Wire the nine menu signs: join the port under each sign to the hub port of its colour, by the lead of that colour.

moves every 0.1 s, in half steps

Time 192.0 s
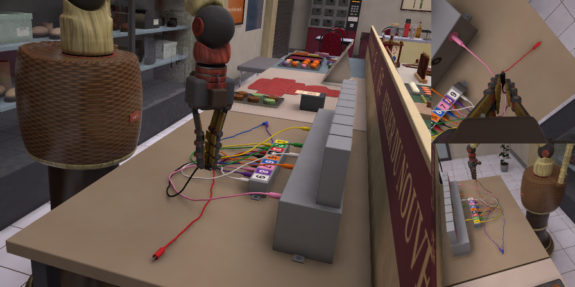C520 R501585460500600500414500449010e453442518

R581496550500432500500
R581498550502432499500
R580500546500434497500
R585514535500444497500
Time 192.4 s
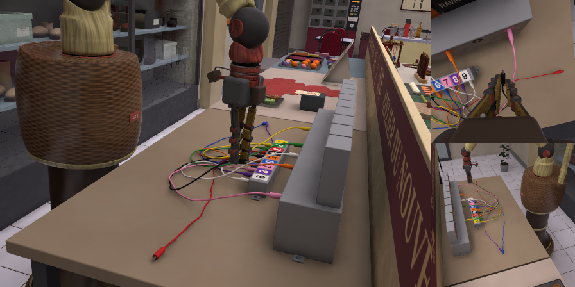C520 R519585469500600500449500414010e462445523

R585530522499456498500
R573540506500474500500
R555538495499490498500
R531524492500498497500
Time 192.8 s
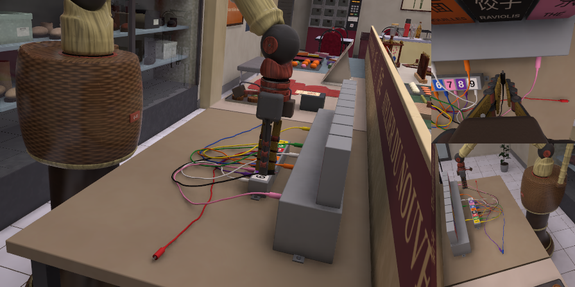C520 R535594471499600500469500405010e472456523

R510508497
R500498500
hold
hold
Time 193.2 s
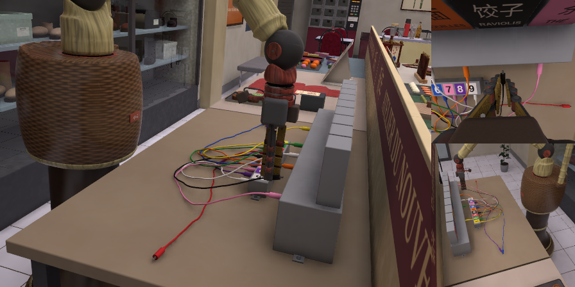C520 R537595470500600501469501405010e473458522

hold
R495498504
R489498505
R476508508
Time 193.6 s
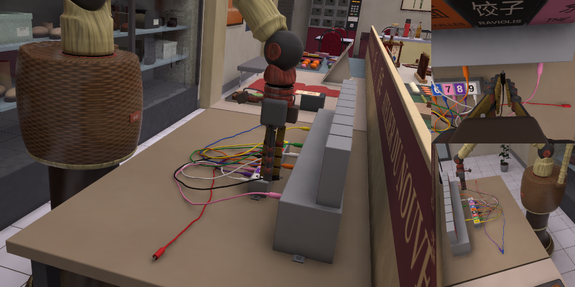C520 R536595471500600501469500405010e473458522

R463522510
R455542513
R457556512
R470566509
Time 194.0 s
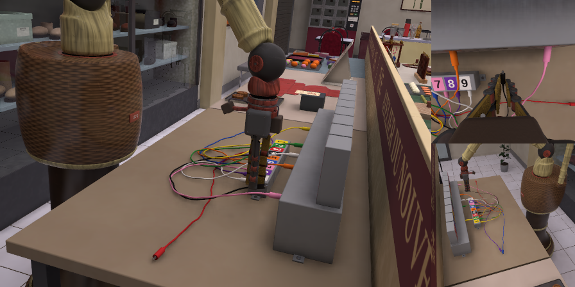C520 R528604472500600501468501405010e471460521

R486564505
R497552502
R500536503
R500516503
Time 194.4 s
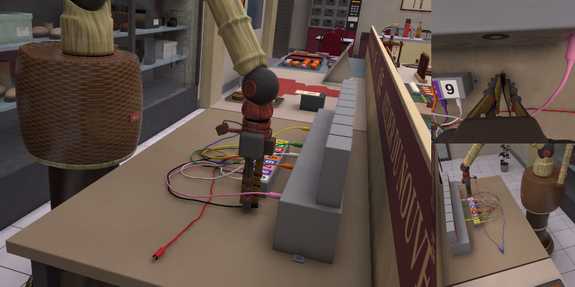C520 R526616473500600501469501405010e473468519

R498504504
R497498502
hold
hold
